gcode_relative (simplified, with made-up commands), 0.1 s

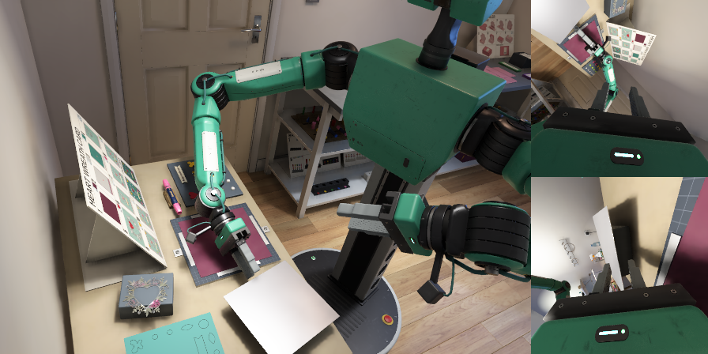R 585 -29 907, 9 92 -37, -3 -37 -93, 32. L 586 161 1245, 13 -87 -47, 56 -33 76, 38. Base. Camera 1045 343 1666, -61 -50 -62, -71 69 14

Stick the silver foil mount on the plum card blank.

T1 G91 G1 X0.9 Y5.4 Z-2.0
